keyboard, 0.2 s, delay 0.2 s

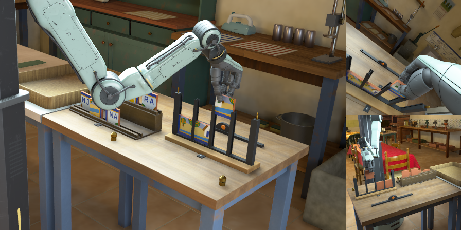R 204 497 1528, 6 100 1, 68 -5 73, 3, tips 19 43 148, 30 64 150, 9 65 150, -14 52 67. Base. Camera 718, 2 35 94, 100 -7 0

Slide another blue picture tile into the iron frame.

> d1 f38 x3
